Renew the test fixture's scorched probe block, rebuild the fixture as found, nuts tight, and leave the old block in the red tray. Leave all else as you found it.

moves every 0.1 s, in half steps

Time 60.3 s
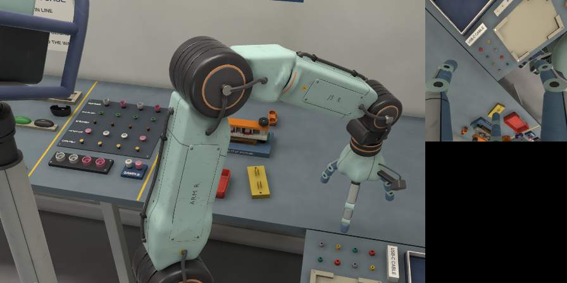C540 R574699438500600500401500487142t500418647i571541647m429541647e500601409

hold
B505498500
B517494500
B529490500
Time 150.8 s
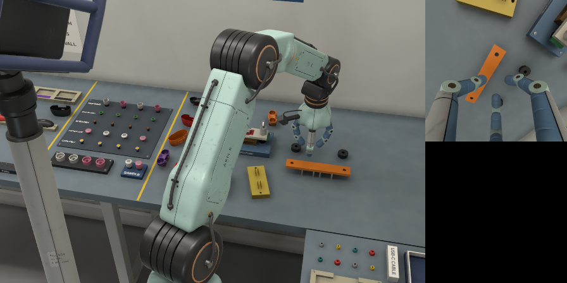C540 R562725515501600502521497598034t500474646i521512646m478513646e514621454

R429456556m504498499
R429458558498500501500
R428462560t500499501i500500501m499500501
R428472560t500498501i503502502m497501502
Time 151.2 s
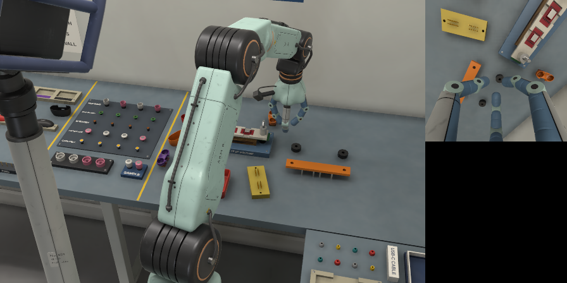C540 R546716527501600501521499598027t500477646i518510645m482511645e507621457

R431494556
R439518550499500502500
R463550531
R487572511500500500500
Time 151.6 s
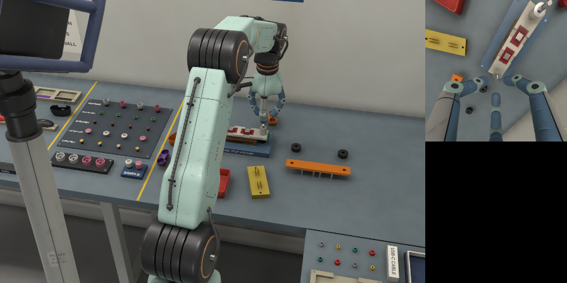C540 R534719538500600500521500598032t500476646i521512647m479512647e503625463

R500560500
R501538498
R501520498
R500510500
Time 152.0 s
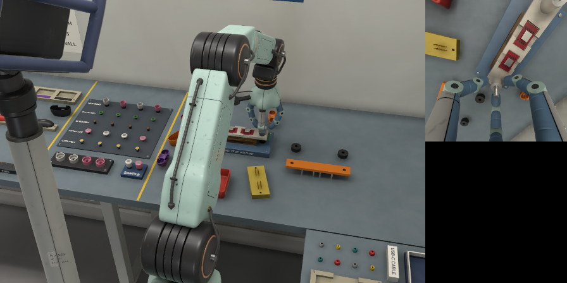C540 R534729538500600500521500598032t500476646i521512647m479512647e504628465

hold
hold
hold
Rt500505500i496497500m505498500
R501498498
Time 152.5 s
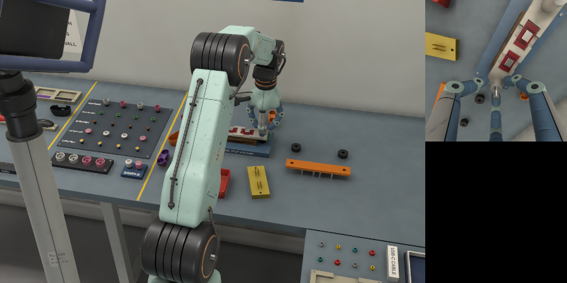C540 R534729538500600500521500598028t500478646i519511647m481511647e504628465

Rt500505500i495497500m505498500
Rt500505500i495498500m505497500
Rt500505500i495498500m504497500
Rt500505500i495497500m505497500
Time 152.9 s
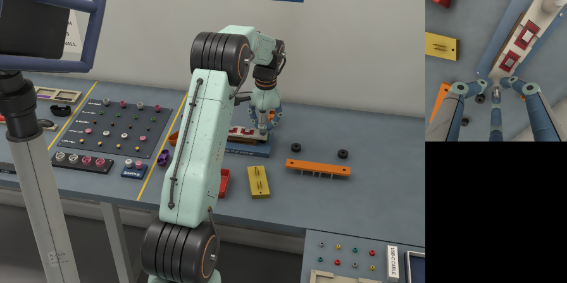C540 R534729537500600500521500598017t500484647i514509647m486508647e504628465

Rt500501500i499499499m501499499
Rt500503498i495497497m505497497
Rt500505497i492496495m508495495
Rm508496496
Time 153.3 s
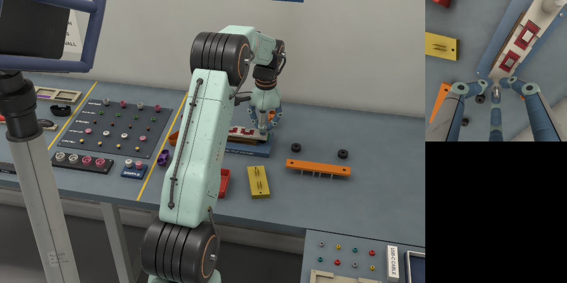C540 R534729537500600500521500598015t500484646i513508646m486507646e504628465

Ri493496497
R500492500
R500484500
R500468500
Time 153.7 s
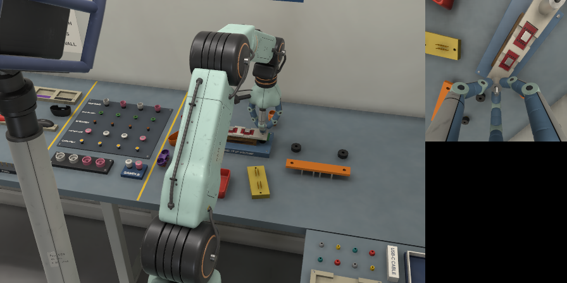C540 R534727537500600500521500598015t500485646i514508647m487508646e504627465

R500450500
R500432500
R505426503500502500500
R535452516500516500500
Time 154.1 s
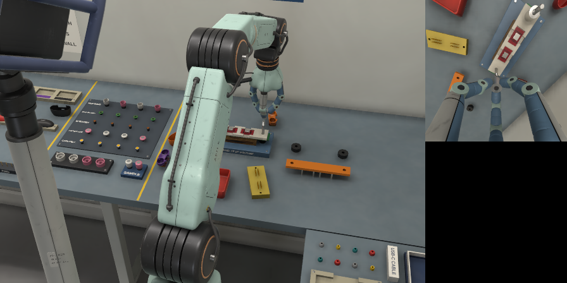C540 R535712538500600501523499597015t500485646i514508647m487508646e503623461

R566488532499530502500
R578530540499548502500
R580562540500560500500
R577576537501554498500
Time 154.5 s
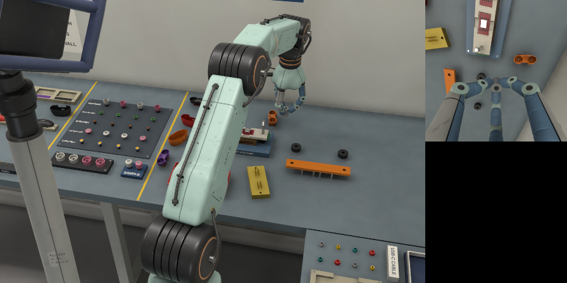C540 R552720546499600500557501582015t500485646i514508647m487508646e513637469

R568582533501540498500
R540586519501522498500
R513584506
R500562500
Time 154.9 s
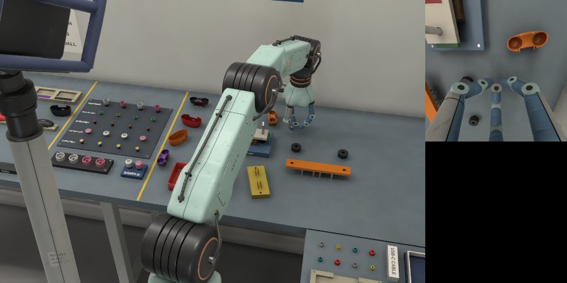C540 R559738550500600499568501573015t500485646i514508647m487508646e520652476

R498540499
R500522500
R500512500
hold
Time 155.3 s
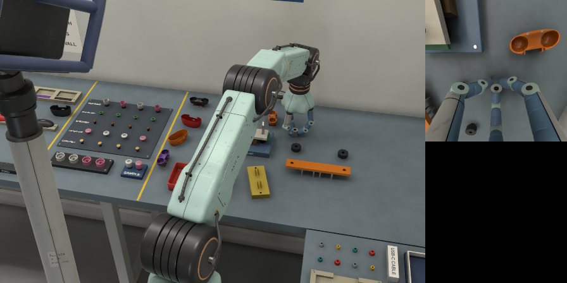C540 R559742550500600500568500573015t500485646i513508647m487508646e520654476

hold
Rt500503499i495497498m505497498
R500500500t500501499i498499499m502499499
Rt500499500i501501500m499501500
Rt500497500i503502500m497502500
Rt500495500i504503500m496503500
Rt500492500i507504500m493504500
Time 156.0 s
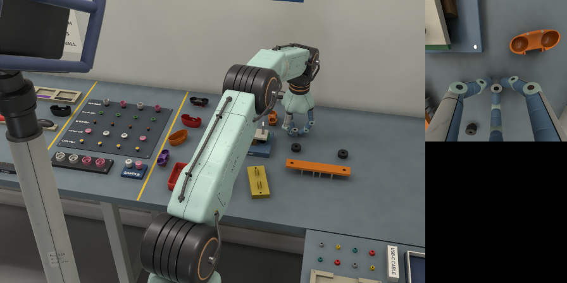C540 R559742550500600500568500573021t500481646i516509647m484509646e520654476

Rt500494500i505503500m495503500
hold
R500492500
R500478500
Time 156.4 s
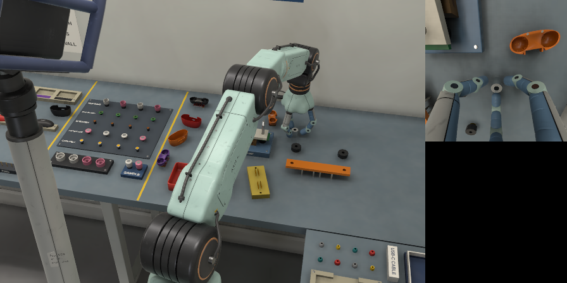C540 R559741550500600500568500573032t500476646i521512647m479512647e520654476

R500456500
R500436500
R485420500500496500500
R465412499500490500500
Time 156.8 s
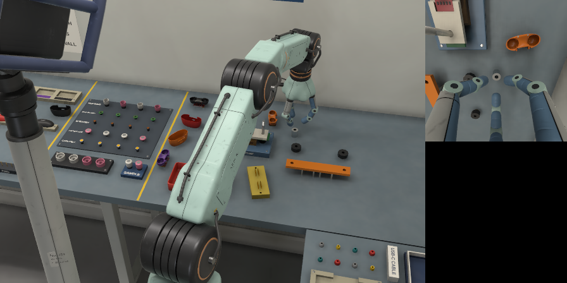C540 R558728550500600500567500574032t500476646i521512647m479512647e519648474

R441422497500484500500
R419440493499478502500
R403454493499472502500
R398468494498472499500
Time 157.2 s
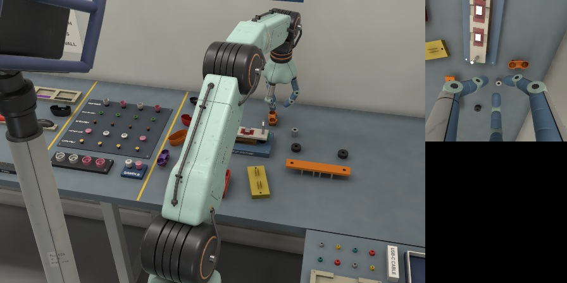C540 R541714548500600501554500584032t500476646i521512647m479512647e509635469

R396478493498472499500
R396486493499472502500
R394494493499472502500
R394504493500474500500
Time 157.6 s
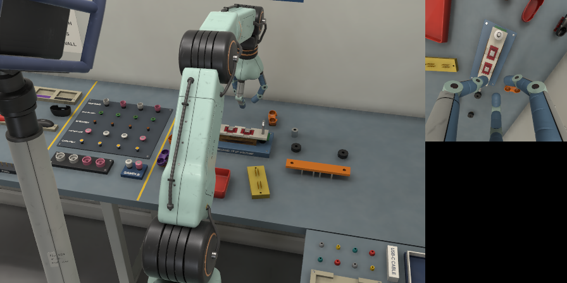C540 R518711547500600500535500594032t500476646i521512647m479512647e497626465

R400522494500478500500
R411542493499482502500
R439558496499488502500
R476566498
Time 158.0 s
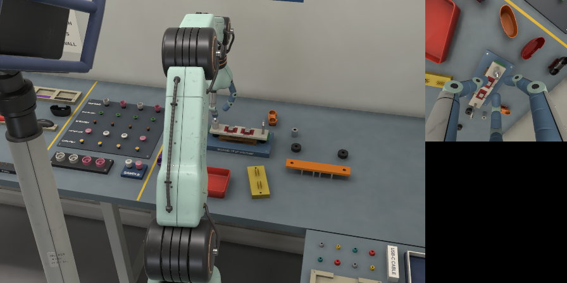C540 R499719545500600500521500598032t500476646i521512647m479512647e489625465

R498558499
R502540501
R500522500
R500510500
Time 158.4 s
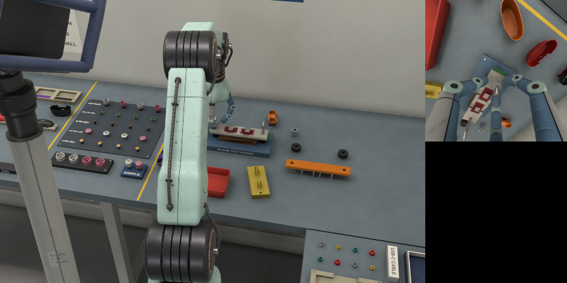C540 R498729545500600500521500598032t500476646i521512647m479512647e489628468

hold
hold
Ri499499500m501499500
R500502500t500504500i496497500m504497500
hold
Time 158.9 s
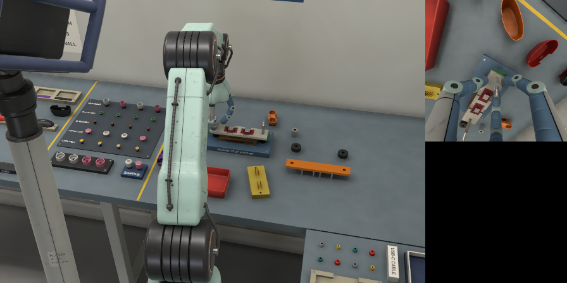C540 R499729545500600500521500598030t500476646i520511647m480511647e490628468

Rt500504500i495497500m504498500
Rt500504500i495497500m504498500
Rt500504500i495498500m504498500
Rt500504500i495497500m504498500
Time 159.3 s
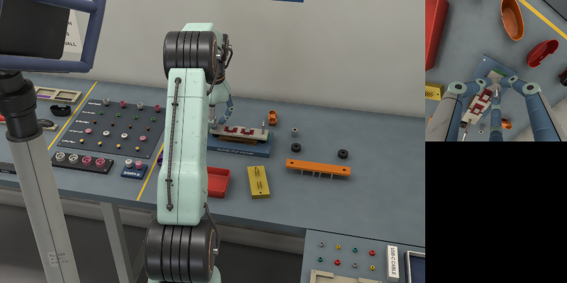C540 R499729545500600500521500598019t500482646i514508647m485509647e490628468

Rt500504501i495497500m505497500
Rt500501500i498499499m502499499
Rt500503498i494497496m506497497
Rt500505497i492496495m507496496
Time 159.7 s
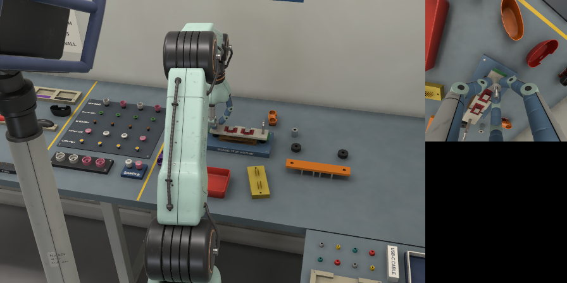C540 R499729545500600500521500598016t500483647i513507647m486508647e490628468

R501500498m507496496
R501492498
R500482500t500504498
R500466500
